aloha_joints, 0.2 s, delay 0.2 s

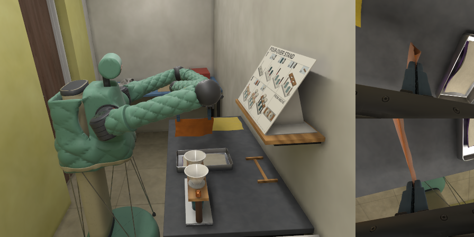R joints 110 18 -97 128 106 -82 110, 461 92 995, 0 -8 -100, -5 -100 8, 2. L joints 99 42 -92 117 -81 86 -107, 663 84 994, 0 -8 -100, -4 -100 8, 2. Torso joints 579. Base. Camera 399 -1450 1626, 4 93 -38, 100 -6 -6
[1.734, 0.724, -1.602, 2.049, -1.413, 1.505, -1.859, 0.02, 1.922, 0.307, -1.696, 2.239, 1.845, -1.431, 1.925, 0.02, 0.579, 0.000, 0.000, 0.000]

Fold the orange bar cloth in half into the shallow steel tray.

[1.729, 0.592, -1.595, 1.991, -1.415, 1.474, -1.785, 0.00, 1.940, 0.455, -1.723, 2.329, 1.841, -1.464, 1.872, 0.00, 0.579, 0.000, 0.000, 0.000]
